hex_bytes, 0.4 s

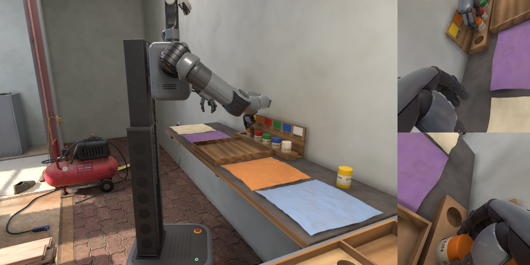R 298 346 1402, 25 97 2, -11 1 99, 36, tips 17 18 123, 26 71 125, 6 70 124, -14 42 56. L 61 282 1723, 5 100 8, -88 1 48, 54, tips 17 -12 124, 27 -82 125, 6 -82 125, -13 -40 67. Base. Camera 1218, 0 25 97, 100 1 0

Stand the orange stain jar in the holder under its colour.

8008008008008008008FA7E96E583480D8A081B80089782780080080080080080080080080070C800800800800800800800800800800800800800800800
